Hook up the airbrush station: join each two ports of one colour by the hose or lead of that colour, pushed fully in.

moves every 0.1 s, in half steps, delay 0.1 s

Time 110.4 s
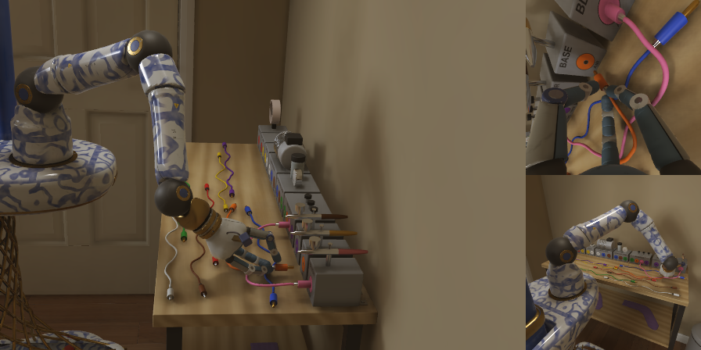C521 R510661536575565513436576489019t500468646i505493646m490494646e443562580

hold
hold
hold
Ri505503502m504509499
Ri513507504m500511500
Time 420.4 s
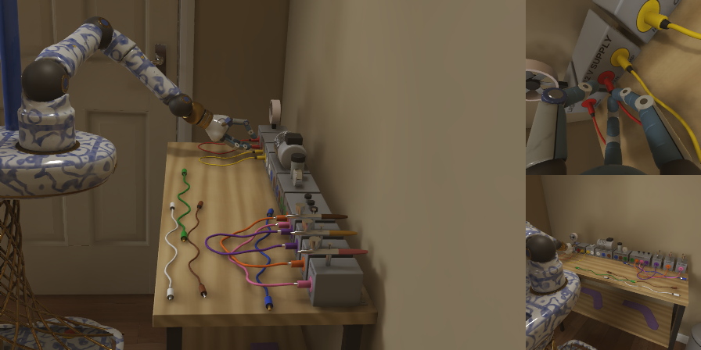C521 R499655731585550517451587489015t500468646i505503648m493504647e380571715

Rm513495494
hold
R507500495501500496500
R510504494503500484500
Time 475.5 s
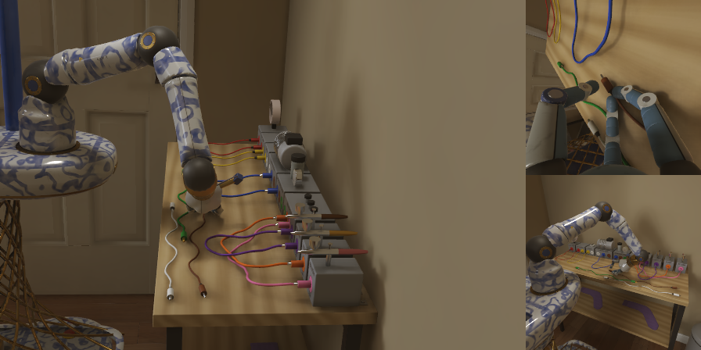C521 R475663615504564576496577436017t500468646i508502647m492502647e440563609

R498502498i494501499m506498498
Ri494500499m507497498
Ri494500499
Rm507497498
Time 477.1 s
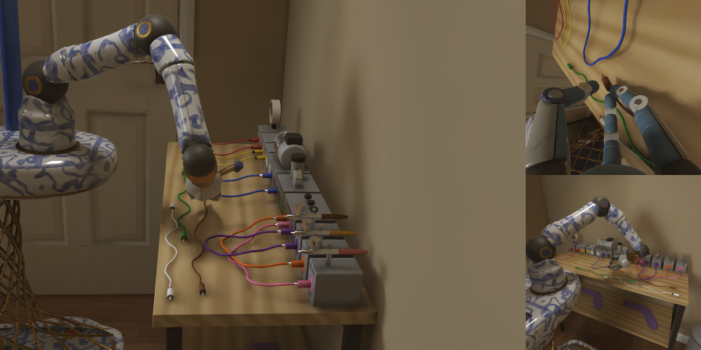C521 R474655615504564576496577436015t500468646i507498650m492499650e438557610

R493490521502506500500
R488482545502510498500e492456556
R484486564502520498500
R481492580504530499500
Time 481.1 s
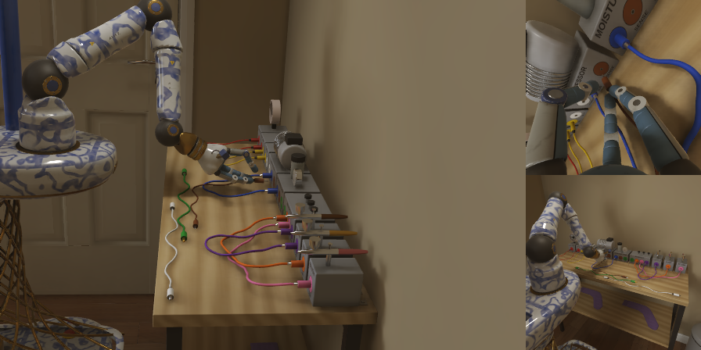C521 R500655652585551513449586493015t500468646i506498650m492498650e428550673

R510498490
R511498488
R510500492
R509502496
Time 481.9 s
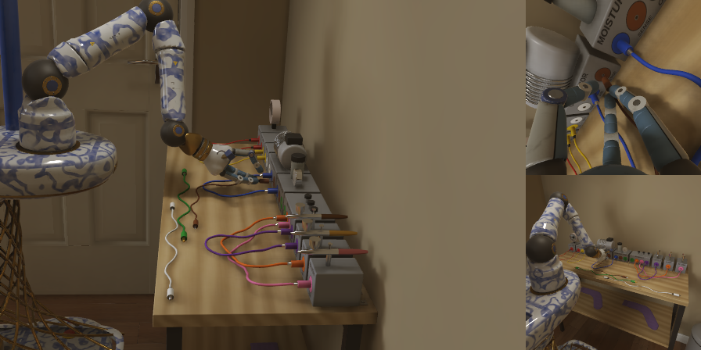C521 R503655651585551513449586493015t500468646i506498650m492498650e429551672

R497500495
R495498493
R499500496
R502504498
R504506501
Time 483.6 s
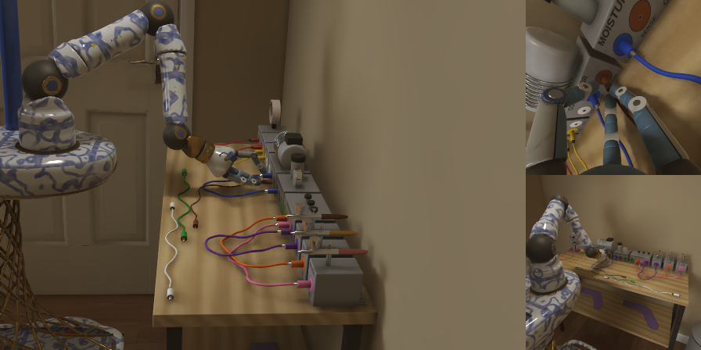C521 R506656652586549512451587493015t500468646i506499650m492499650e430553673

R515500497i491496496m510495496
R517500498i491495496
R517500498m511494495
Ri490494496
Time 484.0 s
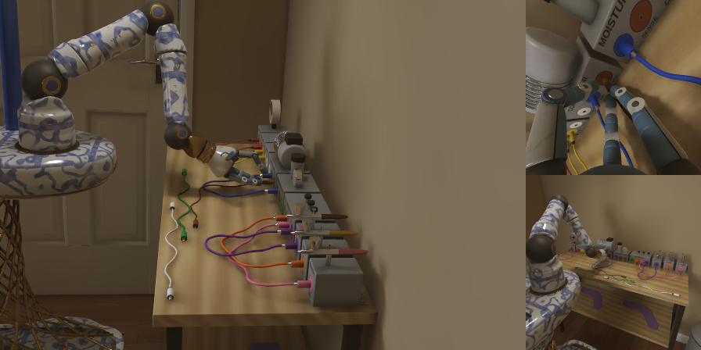C521 R507656652586549512451587493015t500468646i506499651m492500651e430553673

hold
Ri492498497m510498496
Ri493498497
hold
Ri494497497m511499496
R502504498
R500504498
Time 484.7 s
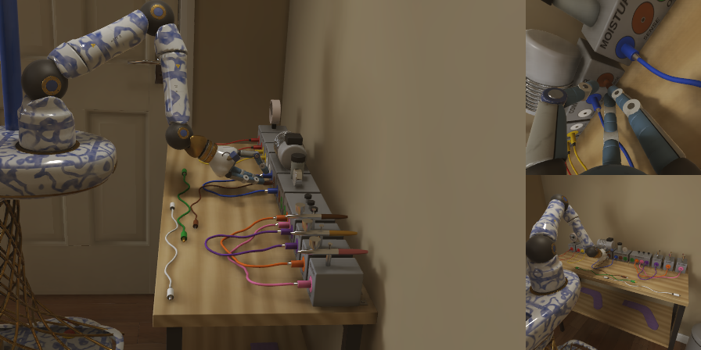C521 R507656652586549512452587493014t500468646i504497651m493497651e430553673

R499504496
R501502496
hold
hold
R501502496i508509502m492509501
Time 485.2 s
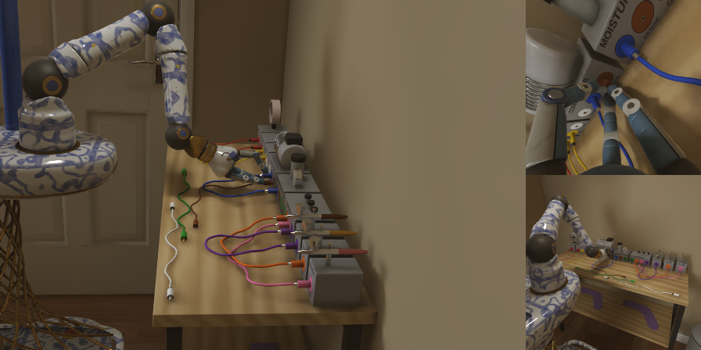C521 R507656652586549512452587493015t500468646i505496651m494496650e430554673

Ri506512502m494512501
Ri505514502m495514501
Ri505514501m494513500
Ri508510500m494506499
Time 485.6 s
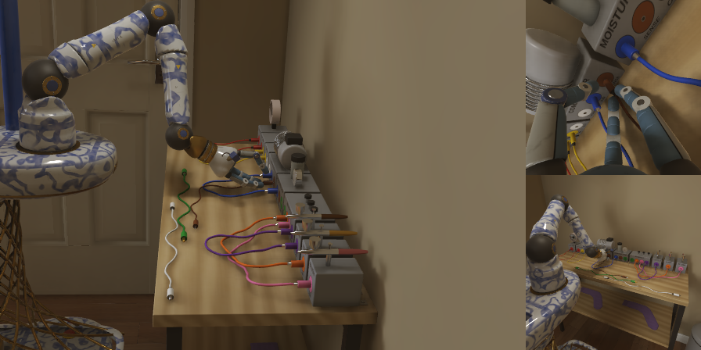C521 R508656652586549512452587493023t500468646i510508653m489509651e430554673

Ri506500499m499497498
Ri502495497m502494497
Ri498494496
Ri497497496
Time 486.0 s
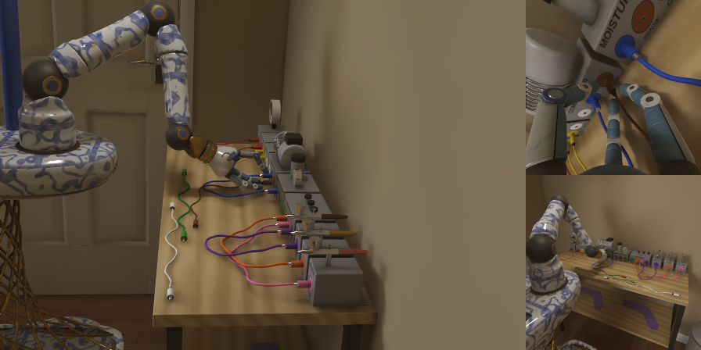C521 R508656652586549512452587493027t500468646i515509650m487508648e430554673

Ri498499497
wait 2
R500504498503502488500t500502500i506504500m494504499
R502506498505504477500t500508500
R502506498504504474500t500507500i504502499m496503499
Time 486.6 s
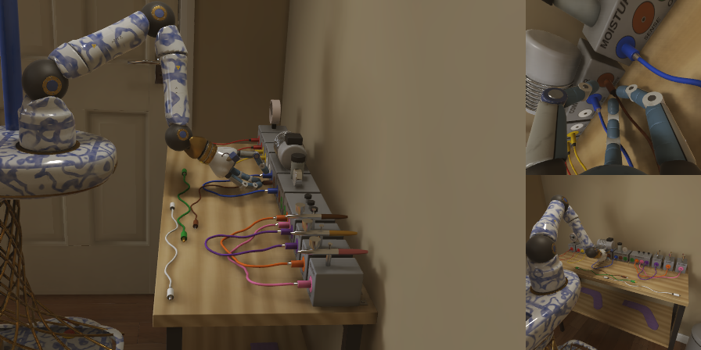C521 R508656652588546512455589494025t500468646i513507647m487507647e430556674

R500506498501504476500t500506497i491495494m509495494e501546533
R498504498501504484500t500501500i501501500m499500500
Rt500503501
Rt500501502m494503503
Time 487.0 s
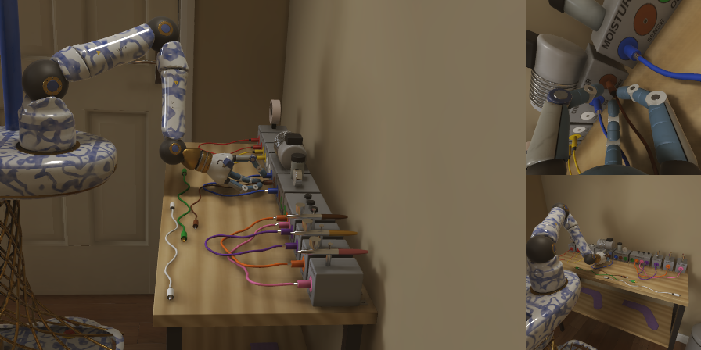C521 R508657652595531510469595497019t500476645i512507644m488507644e433565677

Rt500504500
Rt500509496i487492494m513493494
Rt500502500i501500500m499501500
hold
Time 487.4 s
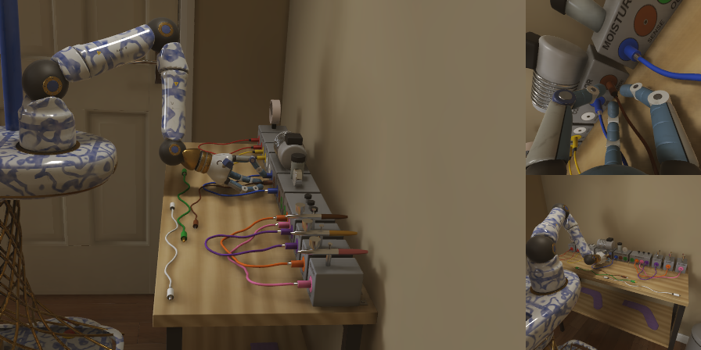C521 R508657652595531509469595497019t500481645i514509645m486508645e433565678

Ri507504503m493504503
Rm496502502
R499502496t500502500i499499501m501500501
R499504496t500505500i493496500m504498500
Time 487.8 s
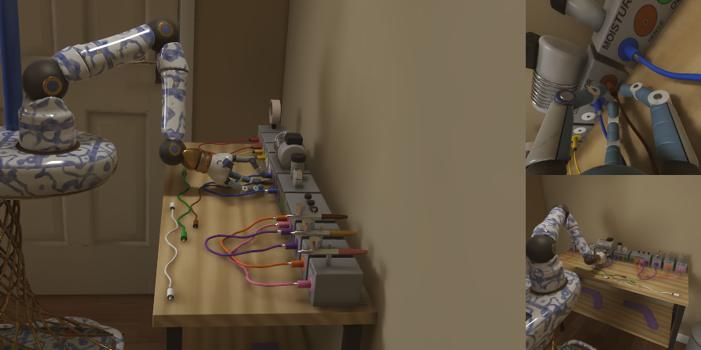C521 R508657652595531509469595497024t500480646i517510646m483510646e433565678

R499506494i495497500m505497500
Rt500505500i495497500m505497500
Rt500505500i496498500m505497500
Rt500501500i498499499m502499499
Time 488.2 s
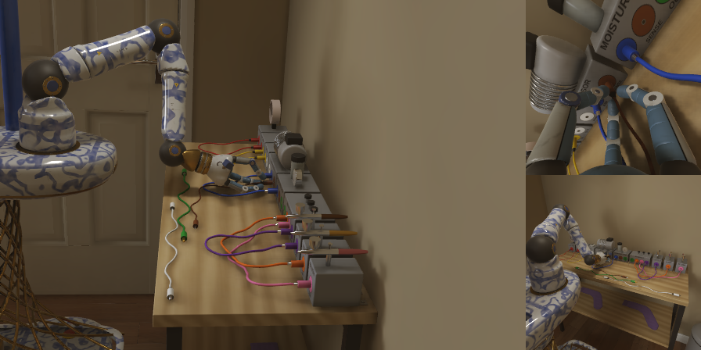C521 R508657652595531510469595497014t500485646i512507647m487507647e433566677

Rt500509495i487493492m513493492
R500500498t500518489i476486483m524486483
R504496499t500521487i473485479m527485479
R508496500t500516491i477488483m523487483
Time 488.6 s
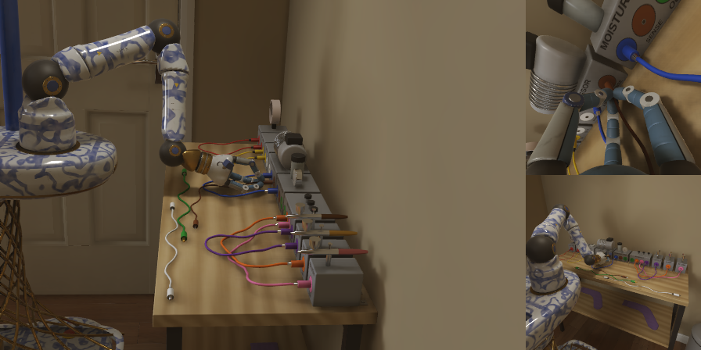C521 R509657652595531510469595497001t500492644i507503644m491504645e433566677

R515498499t500518489i475487480m526486480
R520500500t500519488i472485478m528484477
R524500501t500521486i470484474m530482474
R529500500t500520487i471484475m530483475
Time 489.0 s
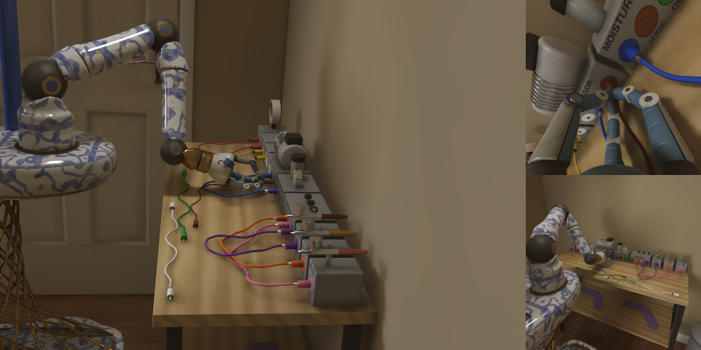C521 R509656652595531509469595497000t500494643i507503644m492505645e433565677

R529498500t500519487i472485476m529483476
R535498501t500518488i472485477m528483477
R538498502t500517489i473485478m527483478
R536500502i472484477m528481477
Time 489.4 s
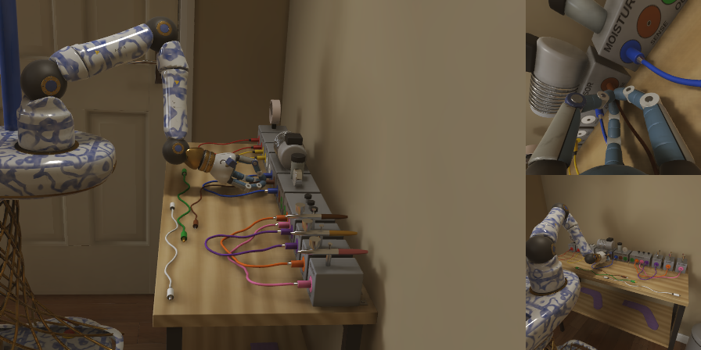C521 R510656653594532509468595497000t500496642i508504645m492507645e433565677

R533500501t500517488i469482473m531479473
R518504500t500518487i468481471m531478472
R502506498
R495506497500498498500
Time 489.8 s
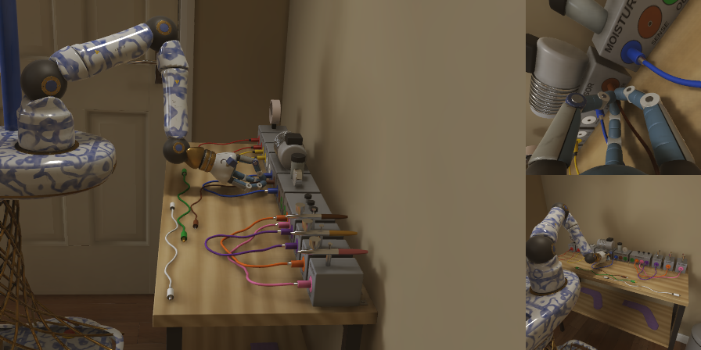C521 R510656653595531509469595497000t500496642i508504645m492508645e433565678

R493504496
R493502494t500519487i469484472m531480473
Rt500518487i470485473m530481474
Rt500517489i472488477m528482476
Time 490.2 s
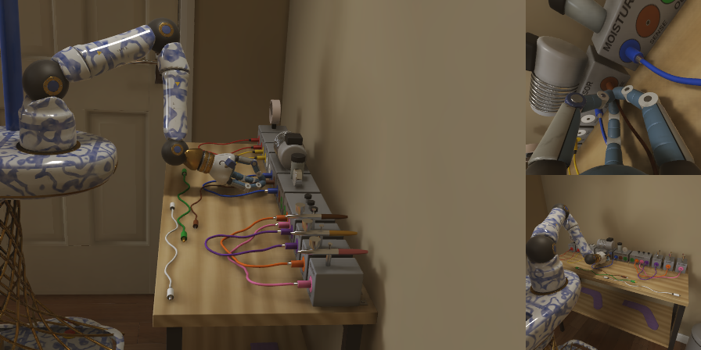C521 R510657652595531510469595497000t500495642i507500644m492506645e433565678

R497500497t500514491i475490481m525484480
Rt500498498i495499496m507495494
Rt500481498i513508502m493504500
Rt500484495i515510502m491506499
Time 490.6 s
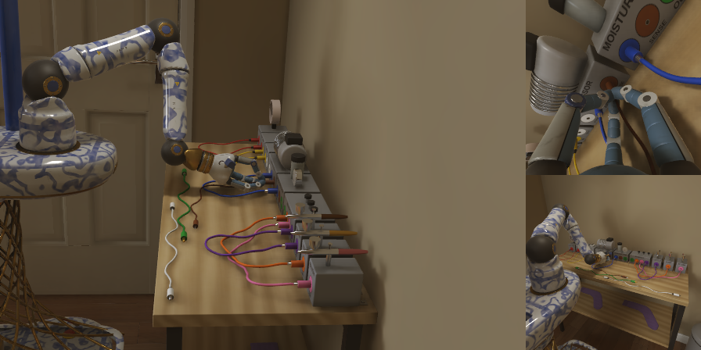C521 R510657653595531510469595497000t500494643i508499644m492506645e433565678

Rt500477499i515512502m490508500
Rt500488503i502504501m498502501
Rt500493506i494499501m503497502
Rt500499505i491497500
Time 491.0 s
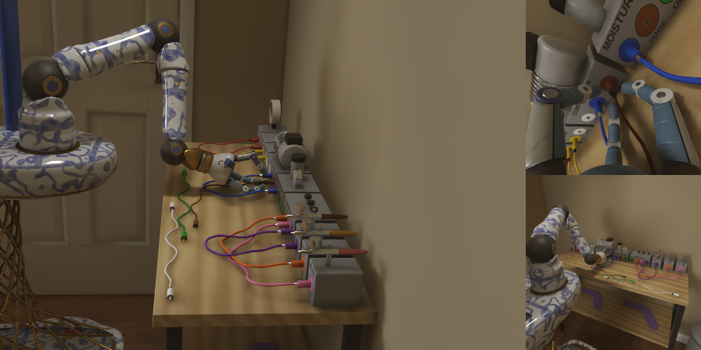C521 R509657652595531510469595497034t500470641i522510646m483512645e433565678

Rt500500503i493497500m504496501
Rt500499502
hold
hold
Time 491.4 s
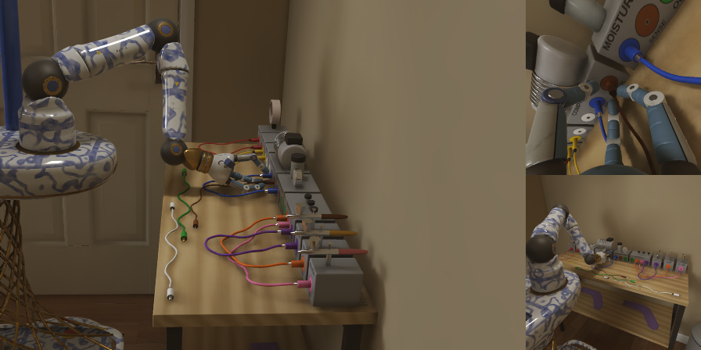C521 R509657653595531510469595497024t500468646i513507647m488507647e433565678

hold
R498498498498500510500
R497494497498500520500
R495492495498500526500e475442495
R495492495496500528500e473440490
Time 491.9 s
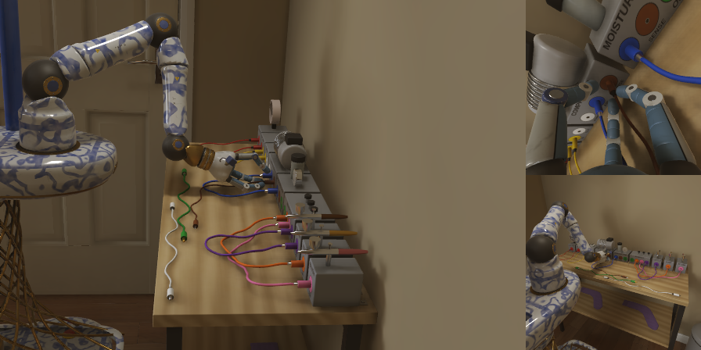C521 R509656653592538509462593496024t500468647i512506647m489507647e431560677

R495492495496500530500
R495490497498500530500
R495492495496500526500
R497494495498500520500
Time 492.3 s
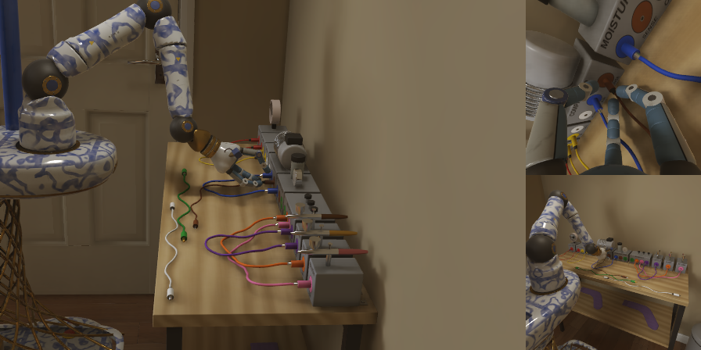C521 R508655652582557508444582494024t500468647i512506647m489507647e427547670

hold
R499498496499500504500
hold
hold
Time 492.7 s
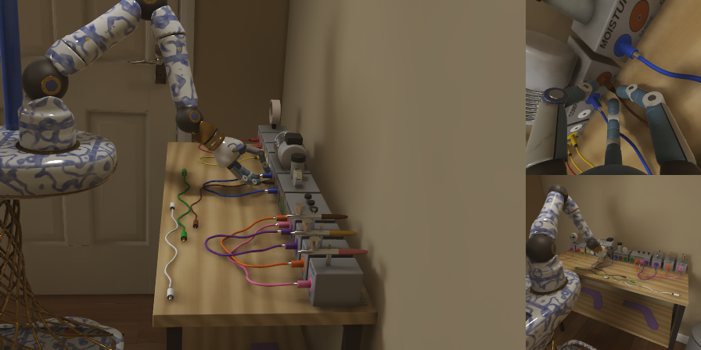C521 R507654652576564508436577493024t500468647i512506647m489507647e425542667

hold
R484482488500502500500
R471466482500506500500
R466468476500518498500
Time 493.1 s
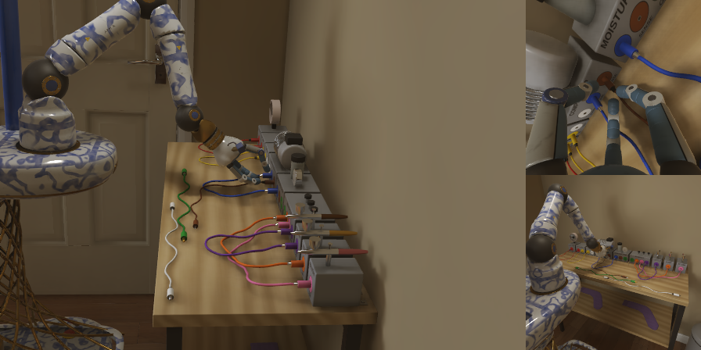C521 R506652652576565507436576494024t500468647i512506647m489507647e424541667

R467482470500528500500
R468490467500534500500
R469496465500538500500
R471502465498538500500
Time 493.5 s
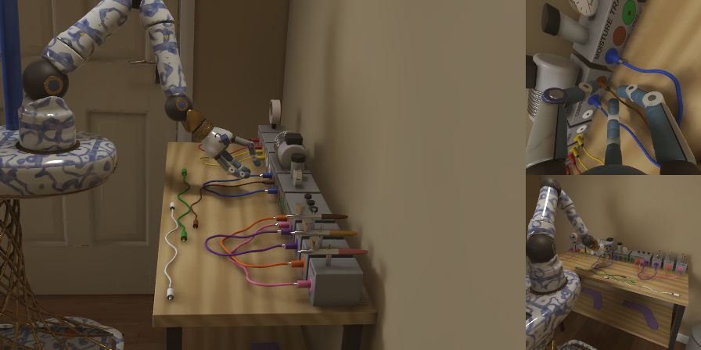C521 R499647646576564494436577506024t500468647i512506647m489507647e417536670

R473502464498536500500
R472502461498538500500
R470502461498538500500
R471502463498538500500
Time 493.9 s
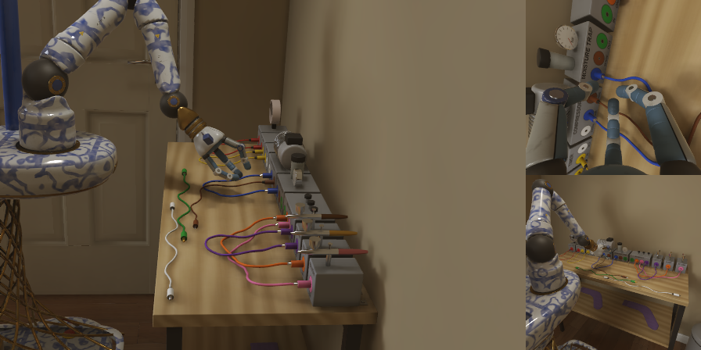C521 R493647639572564473440577523024t500468647i512506647m489507647e411538680

R472504461498538502500
R472504461498536502500
R470502461498538500500
R470502459498538500500
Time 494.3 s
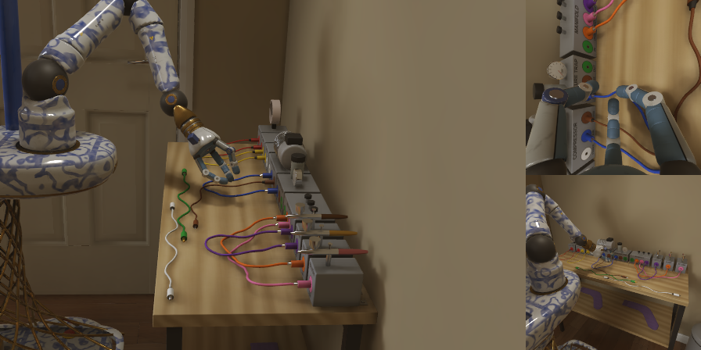C521 R486647632562564455448577538024t500468647i512506647m489507647e406543690

R473502462500538500500
R473504462500538500500
R472506461498536500500e466612574
R471506463498536500500e469616567
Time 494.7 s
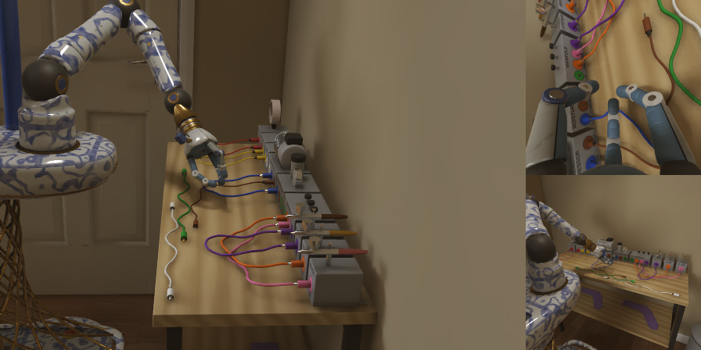C521 R480647624547564439461576551024t500468647i512506647m489507647e402554700

R471508463500536500500e476612556
R471510463500536500500e487604540
R471514463500536500500e493600531
R475516466500536502500
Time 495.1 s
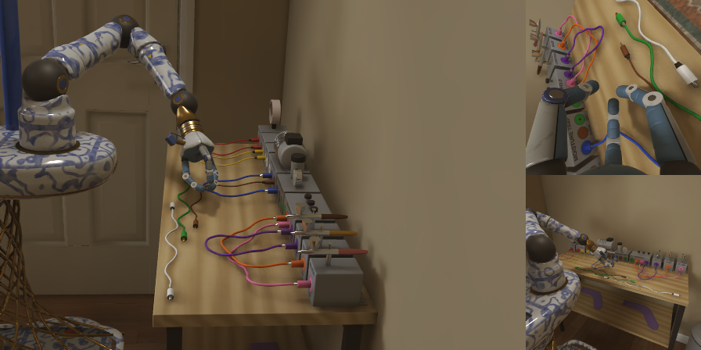C521 R473648617529564429476577560024t500468647i512506647m489507647e401570708

R475516466500534500500
R476516468500526500500
R479514475500518500500
R487510483500510500500
